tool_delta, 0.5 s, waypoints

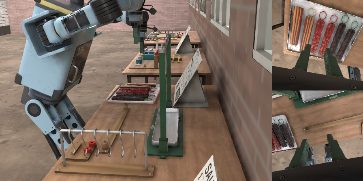R -3 179 1415, 0 100 0, -17 0 -99, 40. L 27 302 1862, 0 100 1, -15 1 -99, 30. Base. Camera 576, -1 29 96, 100 4 0

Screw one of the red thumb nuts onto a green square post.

R472646619500499483500 L500500500500500500500 B500500500
